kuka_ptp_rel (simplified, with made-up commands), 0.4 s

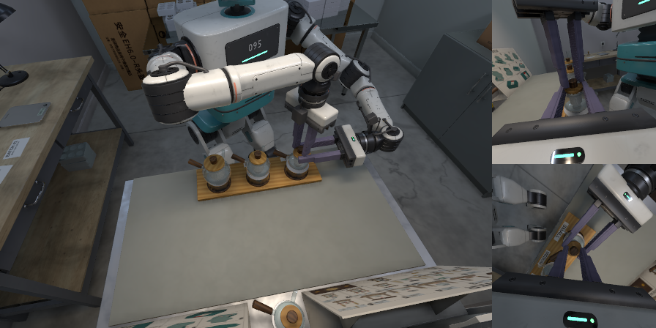R joints 109 21 -97 98 -72 88 -13, 424 -49 142, 0 0 -100, 100 -3 0, 29. L joints 61 20 -66 61 -37 87 -92, 424 -48 116, -55 -83 -12, -83 55 0, 41. Torso joints 230. Base. Camera 692 -431 648, -51 34 -79, 61 79 -4

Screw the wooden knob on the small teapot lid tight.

R: PTP_REL {A1 -3.89, A2 0.43, A3 4.72, A4 0.00, A5 -2.97, A6 3.51, A7 -46.48}
L: GRIP(35.6)
